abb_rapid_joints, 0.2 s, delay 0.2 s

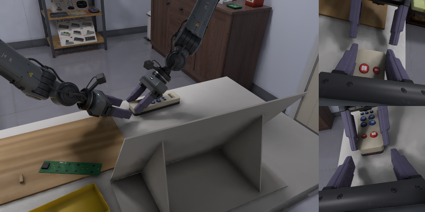R joints 19 50 -106 95 26 9 -152, 206 -99 788, 34 79 -50, 92 -40 0, 74. L joints 56 18 -129 85 -6 11 -143, 224 -58 791, -30 -70 -64, -92 40 0, 55. Torso joints 557. Base. Camera 763 -655 1316, -49 68 -55, 80 60 3
T_ROB_R: MoveAbsJ [19.2,50.1,-106.5,94.7,25.6,9.1,-151.5], vmax, fine, tool0;
T_ROB_R: g_MoveTo 74.0;
T_ROB_L: MoveAbsJ [55.7,17.8,-129.3,85.0,-5.8,11.1,-143.4], vmax, fine, tool0;
T_ROB_L: g_MoveTo 55.1;
Set_torso [557.4];
Set_base [0.0,0.0,0.0];

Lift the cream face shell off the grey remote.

T_ROB_L: MoveAbsJ [55.5,19.6,-128.9,85.4,-4.1,15.0,-144.4], vmax, fine, tool0;
T_ROB_L: g_MoveTo 45.2;
Set_base [0.0,0.1,0.0];
